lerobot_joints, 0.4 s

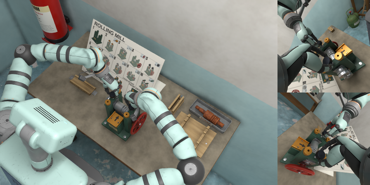R joints 98 63 -69 110 124 -66 10, 468 -58 206, -1 0 -100, 25 97 0, 16, tips 6 19 104, 16 58 106, 5 38 53. L joints 95 58 -65 105 131 -73 -1, 470 47 205, 0 1 -100, -6 100 1, 16, tips 19 -20 105, 18 -59 106, 5 -38 52. Torso joints 200. Base. Camera 16 -444 1335, 40 31 -86, 60 -80 -1
{"right_j1.pos": 97.9, "right_j2.pos": 63.4, "right_j3.pos": -69.4, "right_j4.pos": 110.5, "right_j5.pos": 124.5, "right_j6.pos": -65.6, "right_j7.pos": 10.3, "right_grip.pos": 20, "right_thumb_x.pos": 5.8, "right_thumb_y.pos": 19.3, "right_thumb_z.pos": 103.7, "right_index_x.pos": 16.3, "right_index_y.pos": 57.9, "right_index_z.pos": 105.9, "right_middle_x.pos": 5.2, "right_middle_y.pos": 37.7, "right_middle_z.pos": 52.8, "left_j1.pos": 94.9, "left_j2.pos": 58.5, "left_j3.pos": -65.0, "left_j4.pos": 104.9, "left_j5.pos": 131.5, "left_j6.pos": -72.6, "left_j7.pos": -0.9, "left_grip.pos": 19, "left_thumb_x.pos": 18.8, "left_thumb_y.pos": -19.8, "left_thumb_z.pos": 104.6, "left_index_x.pos": 18.5, "left_index_y.pos": -58.5, "left_index_z.pos": 106.3, "left_middle_x.pos": 5.3, "left_middle_y.pos": -37.7, "left_middle_z.pos": 52.4, "t1.pos": 200.3, "forward.pos": 0.0, "left.pos": 0.0, "turn_left.pos": 0.0}

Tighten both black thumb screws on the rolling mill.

{"right_j1.pos": 99.8, "right_j2.pos": 63.6, "right_j3.pos": -68.8, "right_j4.pos": 109.8, "right_j5.pos": 126.6, "right_j6.pos": -67.3, "right_j7.pos": 11.4, "right_grip.pos": 29, "right_thumb_x.pos": 11.4, "right_thumb_y.pos": 13.9, "right_thumb_z.pos": 104.8, "right_index_x.pos": 13.3, "right_index_y.pos": 64.3, "right_index_z.pos": 105.8, "right_middle_x.pos": 5.2, "right_middle_y.pos": 36.5, "right_middle_z.pos": 60.8, "left_j1.pos": 97.6, "left_j2.pos": 61.8, "left_j3.pos": -68.5, "left_j4.pos": 111.3, "left_j5.pos": 119.5, "left_j6.pos": -65.4, "left_j7.pos": 17.4, "left_grip.pos": 30, "left_thumb_x.pos": 13.8, "left_thumb_y.pos": -14.2, "left_thumb_z.pos": 104.6, "left_index_x.pos": 14.2, "left_index_y.pos": -64.7, "left_index_z.pos": 105.3, "left_middle_x.pos": 5.3, "left_middle_y.pos": -36.5, "left_middle_z.pos": 60.2, "t1.pos": 200.3, "forward.pos": -0.2, "left.pos": 0.0, "turn_left.pos": 0.0}
